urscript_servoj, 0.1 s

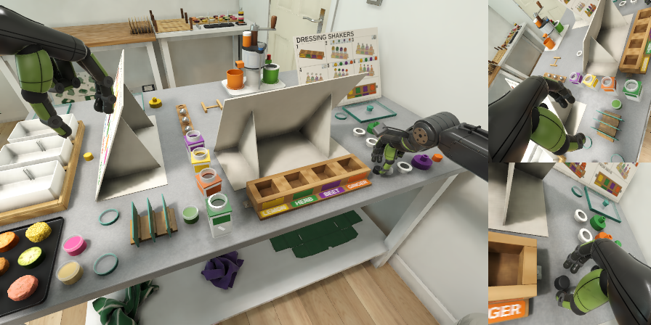R joints 80 51 -87 63 71 -49 29, 648 -410 851, 0 3 -100, 99 -16 0, 37, tips 15 21 124, 24 74 125, 7 73 125, -10 40 66, -21 39 60. L joints 122 62 -77 115 100 -90 37, 400 221 1166, 0 1 -100, -94 35 0, 51, tips 15 -13 124, 24 -79 125, 6 -80 125, -10 -40 66, -21 -39 59. Torso joints 361. Base. Head 0 41. Camera 107 0 1337, 75 0 -66, 0 -100 0
servoj([1.4050, 0.8941, -1.5252, 1.1042, 1.2477, -0.8499, 0.4988]) # right
rq_move(156) # right
set_thumb([0.015, 0.021, 0.124]) # right
set_index([0.024, 0.074, 0.125]) # right
set_middle([0.007, 0.073, 0.125]) # right
set_ring([-0.010, 0.040, 0.066]) # right
set_little([-0.021, 0.039, 0.060]) # right
servoj([2.1320, 1.0757, -1.3466, 2.0021, 1.7428, -1.5776, 0.6492]) # left
rq_move(119) # left
set_thumb([0.015, -0.013, 0.124]) # left
set_index([0.024, -0.079, 0.125]) # left
set_middle([0.006, -0.080, 0.125]) # left
set_ring([-0.010, -0.040, 0.066]) # left
set_little([-0.021, -0.039, 0.059]) # left
set_torso([0.361])
set_base([0.000, 0.000, 0.0000])
set_head([-0.0002, 0.7217])

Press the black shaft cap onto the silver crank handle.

servoj([1.3773, 0.8856, -1.5245, 1.0891, 1.2388, -0.8207, 0.5017]) # right
rq_move(155) # right
set_index([0.023, 0.074, 0.125]) # right
set_middle([0.006, 0.073, 0.125]) # right
set_little([-0.021, 0.040, 0.059]) # right
rq_move(118) # left
set_thumb([0.015, -0.013, 0.125]) # left
set_index([0.024, -0.080, 0.125]) # left
set_ring([-0.010, -0.040, 0.065]) # left
set_little([-0.022, -0.040, 0.059]) # left
set_base([0.000, 0.000, 0.0001])
set_head([-0.0015, 0.7227])
